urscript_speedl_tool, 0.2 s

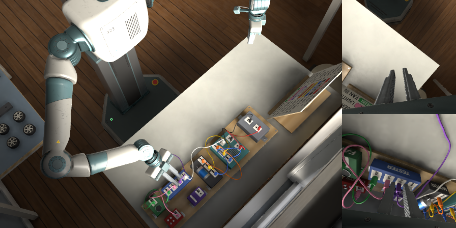R -84 1522 317, 49 81 -31, 54 0 84, 22. L 275 1377 952, 0 100 0, 4 0 100, 21. Base. Camera 1589, -7 92 39, 100 7 0

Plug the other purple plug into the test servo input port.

speedl(in_tool([-0.006, 0.001, -0.066, 0.00, 0.00, 0.00]), a=5) # right
rq_move(202) # right
speedl(in_tool([0.000, 0.000, 0.000, 0.00, 0.00, 0.00]), a=5) # left
rq_move(213) # left
set_base([0.000, 0.000, 0.00])
